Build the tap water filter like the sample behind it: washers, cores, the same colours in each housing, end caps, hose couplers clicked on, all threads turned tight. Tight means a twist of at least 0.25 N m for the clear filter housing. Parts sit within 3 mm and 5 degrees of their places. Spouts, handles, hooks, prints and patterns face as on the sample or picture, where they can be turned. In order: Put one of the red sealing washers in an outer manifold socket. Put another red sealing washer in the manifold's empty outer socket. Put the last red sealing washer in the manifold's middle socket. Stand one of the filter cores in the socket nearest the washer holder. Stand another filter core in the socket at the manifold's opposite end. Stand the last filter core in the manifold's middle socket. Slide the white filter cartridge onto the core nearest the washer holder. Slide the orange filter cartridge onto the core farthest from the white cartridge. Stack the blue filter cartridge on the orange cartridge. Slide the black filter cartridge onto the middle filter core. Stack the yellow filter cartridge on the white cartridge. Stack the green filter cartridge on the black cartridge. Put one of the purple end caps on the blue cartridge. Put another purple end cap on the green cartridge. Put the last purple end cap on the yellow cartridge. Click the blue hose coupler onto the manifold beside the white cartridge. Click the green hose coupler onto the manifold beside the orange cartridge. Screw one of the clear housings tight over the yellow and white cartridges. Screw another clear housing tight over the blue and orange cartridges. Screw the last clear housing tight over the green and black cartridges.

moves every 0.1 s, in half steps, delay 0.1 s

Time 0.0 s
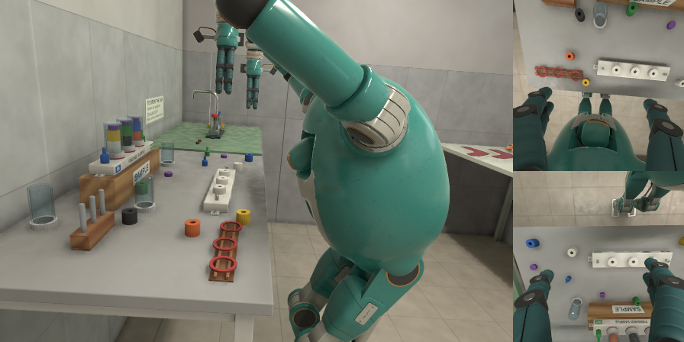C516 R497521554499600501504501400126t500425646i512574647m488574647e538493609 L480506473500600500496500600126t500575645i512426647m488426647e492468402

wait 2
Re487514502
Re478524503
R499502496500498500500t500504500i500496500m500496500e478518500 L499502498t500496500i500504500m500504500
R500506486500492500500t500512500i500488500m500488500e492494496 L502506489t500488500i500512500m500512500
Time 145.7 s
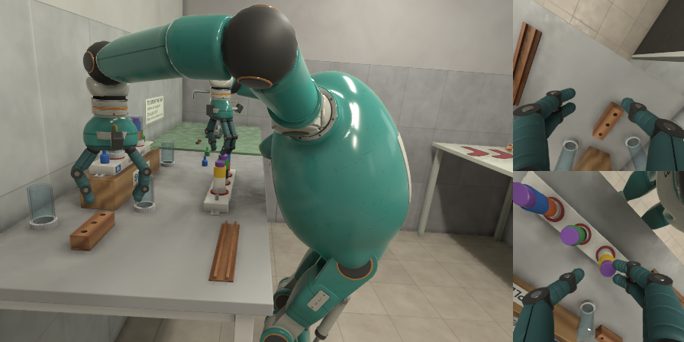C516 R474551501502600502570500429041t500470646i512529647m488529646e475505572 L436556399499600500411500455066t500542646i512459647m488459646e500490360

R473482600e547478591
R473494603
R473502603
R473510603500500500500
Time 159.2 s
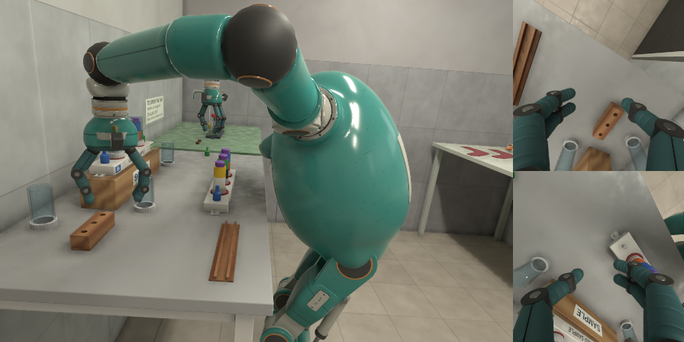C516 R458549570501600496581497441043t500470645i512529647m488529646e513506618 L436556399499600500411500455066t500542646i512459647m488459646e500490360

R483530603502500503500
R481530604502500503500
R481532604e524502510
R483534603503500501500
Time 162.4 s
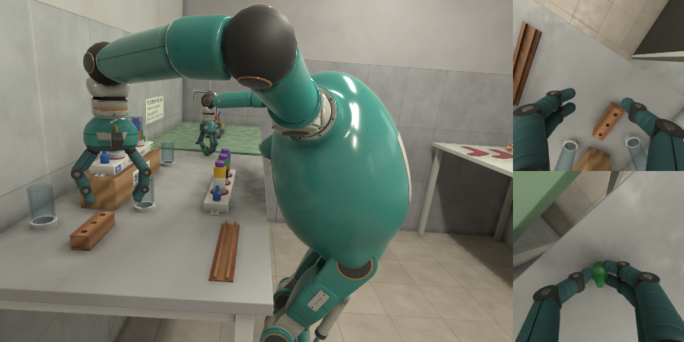C516 R446587638499600500581501441013t500484645i512514646m488515646e519521621 L436556399499600500411500455066t500542646i512459647m488459646e500490360

R510466469500496500500t500526486m500479491
R520460443500492500500
R527460422500490500500i500475489
R531464409499490498500t500527485i500474488m500477490
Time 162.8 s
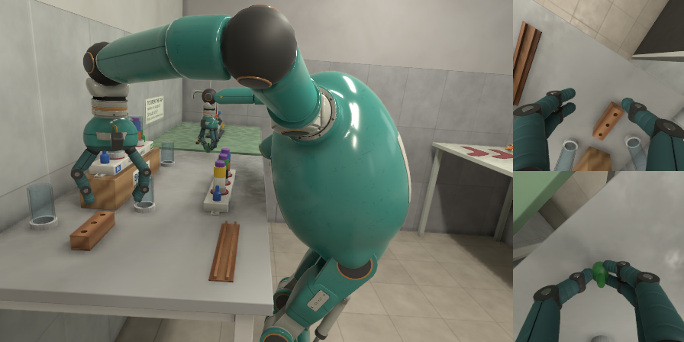C516 R448580632498600500582501443013t500485644i512514646m488515646e523517623 L435556399499600500411500455066t500542646i512459647m488459646e500490360

R533470403499488498500t500531482i500471485m500475488
R534474400499488498500t500534479i500469483m500472486
R535478397497490499500t500535477i500467482m500471485
R535478397497490499500
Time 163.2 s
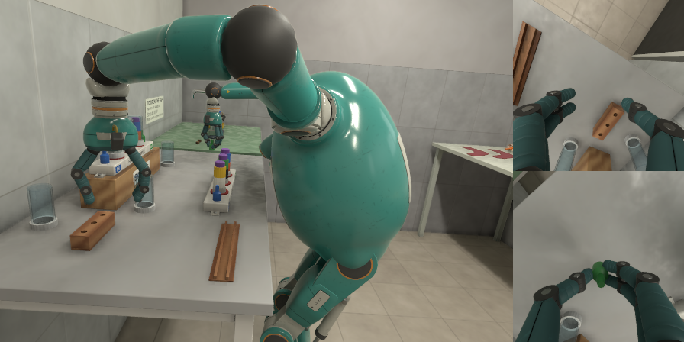C516 R454574614499600501586501450012t500485644i512514647m488515646e529513625 L436556399499600500411500455066t500542646i512459647m488459646e500490360

R533482398500488500500
R533484398500488500500
R535488397499488498500t500533480i500469483m500473487
R535490397499488498500t500530483i500471485m500475488
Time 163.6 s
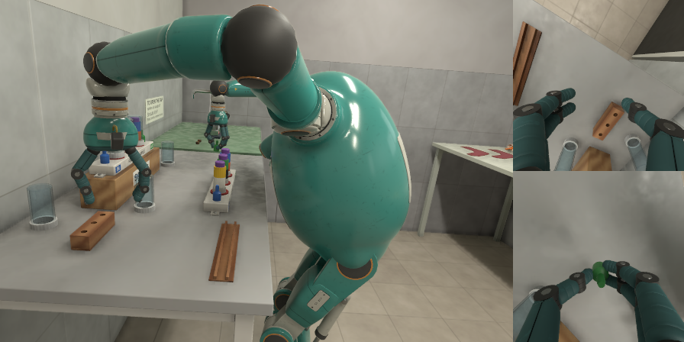C516 R463570589498600501591502458012t500485644i512514646m488515646e528511625 L436556399499600500411500455066t500542646i512459647m488459646e500490360

R536492399497490499500t500525487i500475488m500479491
R534496400497490499500
R532504404499488498500
R528512416500488500500
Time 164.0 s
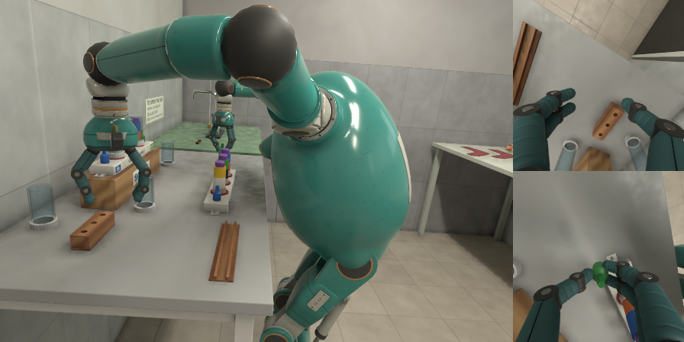C516 R469568570499600500593501464012t500485644i512514647m488515646e521513623 L436556399499600500411500455066t500542646i512459647m488459646e499490360

R521518442500492500500
R514522467499494498500
R504514488
hold
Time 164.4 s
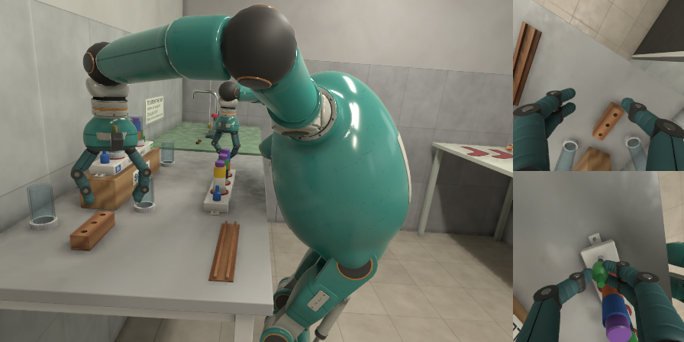C516 R475572554499600501596501472012t500485644i512514647m488515646e512518618 L436556399499600500411500455066t500542646i512459647m488459646e499490360

R500500500
hold
hold
R499504503
R501508504501500497500
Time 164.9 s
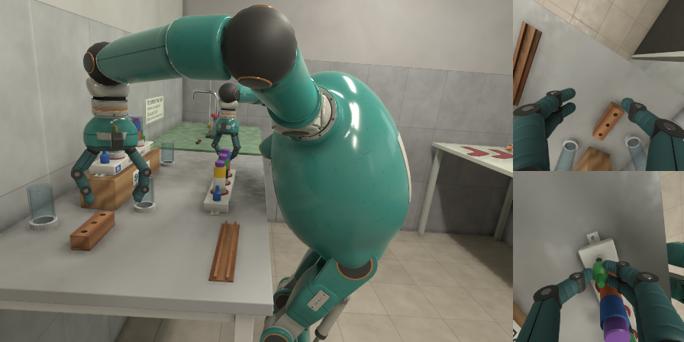C516 R475572554499600500596501472012t500485644i512514647m488515646e512518618 L436556399499600500411499455066t500542646i512459647m488459646e500490360

R502510506502500496500e500498500
R502510506502500496500e499496498
R499510506
R501512504501500497500
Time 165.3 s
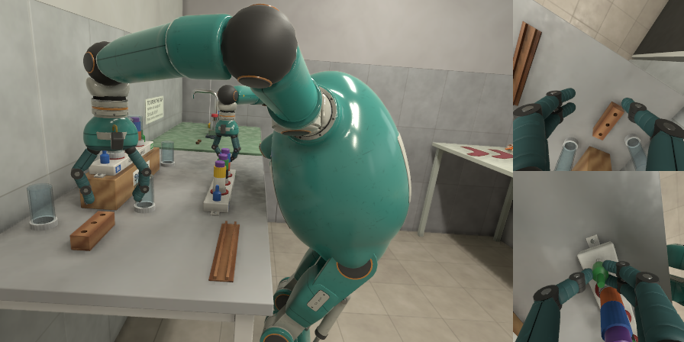C516 R475574555501600501596499472012t500485644i512514647m488515646e512518618 L436556399499600500411499455066t500542646i512459647m488459646e500490360

R502512503
R501512502
R500510500
R500510500
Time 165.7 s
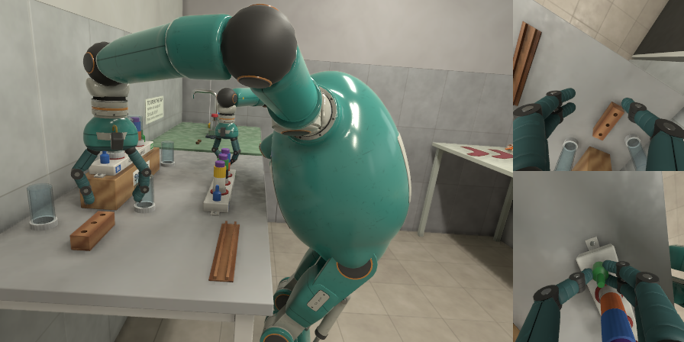C516 R475577556503600502596498472012t500485644i512514647m488515646e513519618 L436556399499600500411500455066t500542646i512459647m488459646e499490360

R500512500t500525487i500474487
R500512500
R500512500
R500512500
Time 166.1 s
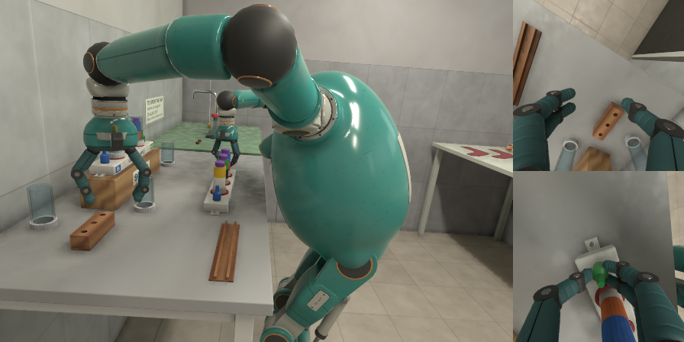C516 R475579556503600502596498472012t500485644i512514647m488515646e513521618 L436556399499600500411500455066t500542646i512459647m488459646e499490360

R500512500
R500514500t500527486i500473486m500478490
R500518500t500530483i500470483m500475488
R500522500t500533480i500468481m500473486
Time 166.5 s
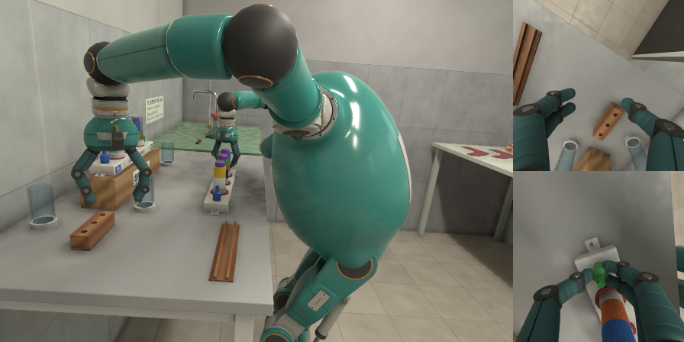C516 R475580556502600502596498472012t500485644i512514646m488515645e513521618 L436556399499600500411499455066t500542646i512459647m488459646e500490360

R500526500t500536476i500469483m500472485
R500528500
R502532499t500535477m500472486
R502536499
